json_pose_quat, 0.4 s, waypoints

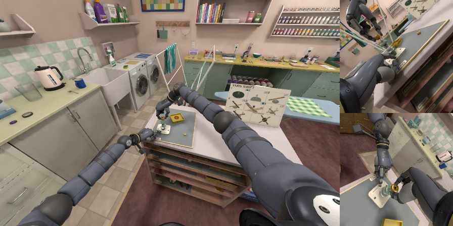R 668 -141 129, 0 0 -100, 15 99 0, 10, tips 15 30 124, 15 65 125, 7 45 63, -10 42 56, -22 41 51. L 619 -55 -1, 22 -32 -92, -53 75 -39, 0, tips 33 -78 95, 29 -116 119, 6 -40 64, -9 -37 59, -22 -37 54. Base. Head -17 40. Camera 128 -24 629, 73 -23 -64, -29 -96 0
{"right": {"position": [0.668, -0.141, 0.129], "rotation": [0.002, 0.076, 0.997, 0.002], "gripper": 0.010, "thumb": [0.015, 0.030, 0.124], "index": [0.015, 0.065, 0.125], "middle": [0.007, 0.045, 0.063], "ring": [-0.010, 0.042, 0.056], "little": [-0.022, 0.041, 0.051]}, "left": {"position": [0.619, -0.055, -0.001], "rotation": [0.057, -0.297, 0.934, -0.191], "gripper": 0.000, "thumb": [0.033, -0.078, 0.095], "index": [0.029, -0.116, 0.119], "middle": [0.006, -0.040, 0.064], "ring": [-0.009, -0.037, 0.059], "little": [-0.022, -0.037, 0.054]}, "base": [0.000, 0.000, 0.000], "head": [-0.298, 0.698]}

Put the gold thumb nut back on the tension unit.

{"right": {"position": [0.672, -0.143, 0.127], "rotation": [0.001, 0.077, 0.997, 0.002], "gripper": 0.000, "thumb": [0.016, 0.041, 0.121], "index": [0.017, 0.054, 0.122], "middle": [0.007, 0.044, 0.063], "ring": [-0.011, 0.043, 0.056], "little": [-0.021, 0.041, 0.052]}, "left": {"position": [0.618, -0.054, -0.013], "rotation": [0.051, -0.297, 0.938, -0.170], "thumb": [0.033, -0.079, 0.095], "index": [0.027, -0.096, 0.125], "little": [-0.022, -0.038, 0.054]}, "head": [-0.296, 0.698]}
